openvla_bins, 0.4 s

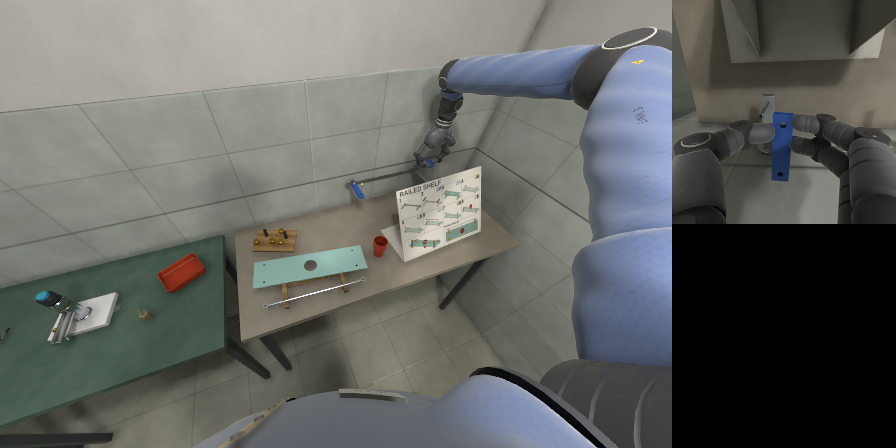R 416 -269 1010, -1 66 75, -95 23 -21, 18, tips 0 -22 158, 15 18 159, -15 18 159. Base. Camera 794, 0 -68 -74

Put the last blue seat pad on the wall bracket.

149 126 138 127 127 124 6 128 128 128 128 128 128 128 128 128 128 128 128
